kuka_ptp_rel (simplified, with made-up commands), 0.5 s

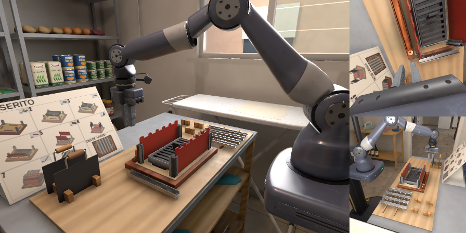R joints -18 53 51 0 76 -71, 619 187 179, -1 -1 -100, -100 0 1, 18. Torso joints 535. Base. Camera 82 659 427, 56 -77 -31, -81 -58 -1

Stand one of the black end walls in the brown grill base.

PTP_REL {A1 -0.14, A2 1.35, A3 -2.59, A4 0.00, A5 1.24, A6 0.13}
